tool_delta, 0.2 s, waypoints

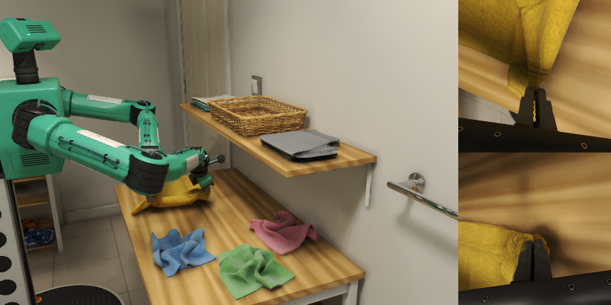R -103 603 1448, 14 82 55, 48 43 -76, 2. L -317 612 1389, -15 92 36, 34 39 -86, 4. Base. Camera 679, -1 30 95, 100 2 0

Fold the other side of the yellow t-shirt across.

R497520498503500500498 L499517501503500500502 B500500500
